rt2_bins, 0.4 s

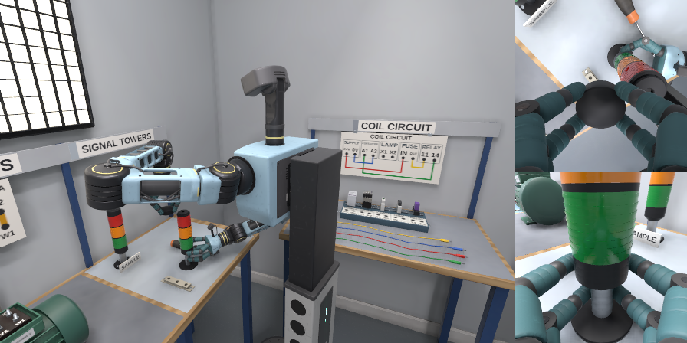R 356 172 52, 42 90 -13, 91 -42 0, 42, tips 19 -28 130, 19 30 130, -19 17 131, -19 -16 131. L 378 227 266, 0 0 -100, -42 -91 0, 26, tips 20 20 129, 19 -22 130, -19 -23 130, -19 22 130. Base. Camera -428 721 674, 58 -76 -29, -80 -61 -2

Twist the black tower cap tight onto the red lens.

0 128 128 128 128 128 128 193 128 128 128 128 128 128 128 128 128 128 128 128 115 99 118 128 128 157 230 128 128 129 128 128 128 128 128 128 129 127 128 128 128 128
